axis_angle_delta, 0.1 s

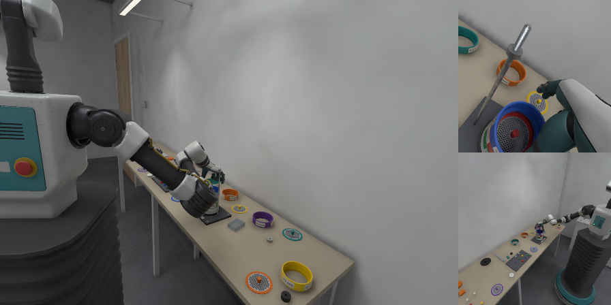R 408 -491 161, 8 2 -100, 50 -87 3, 96, tips 16 -19 120, 22 114 121, 4 113 124, -10 43 56, -22 42 51. Base. Camera -627 -429 609, 96 -13 -26, -12 -99 7

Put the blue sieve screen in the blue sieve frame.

position: 0.1 0.1 0.0; thumb: 0.0 -0.1 0.0; index: 0.0 0.0 0.0; middle: 0.0 0.0 0.0; ring: 0.0 0.0 0.0; little: 0.1 0.0 0.0
base: 0.0 0.0 0.0
